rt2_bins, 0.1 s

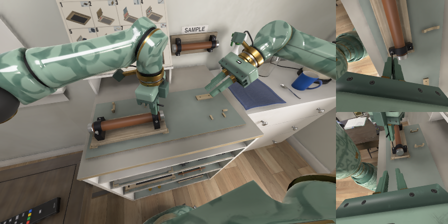R 421 -275 183, 2 75 -66, 100 -2 1, 20. L 444 -80 136, 1 0 -100, 80 -59 1, 4. Base. Head -20 49. Camera 170 -27 445, 61 -22 -76, -34 -94 0

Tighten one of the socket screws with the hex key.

0 128 128 128 128 128 128 208 128 127 126 128 129 149 255 128 128 128 128 128
